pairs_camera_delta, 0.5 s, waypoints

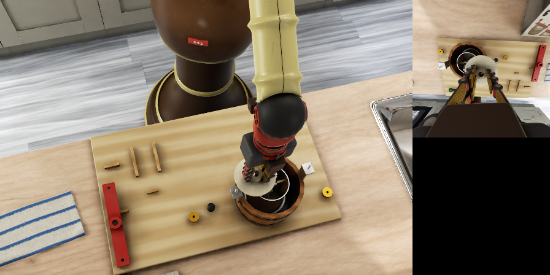R 109 76 1025, -4 41 91, -94 28 -17, 25. Base. Camera 2141, 4 -41 -91

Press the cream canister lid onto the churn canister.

position x=+53 y=-16 z=+13 rotation rx=+0.3 ry=+0.3 rz=-0.2 grip=-25 | base forward=+0 left=+0 turn_left=+0.0
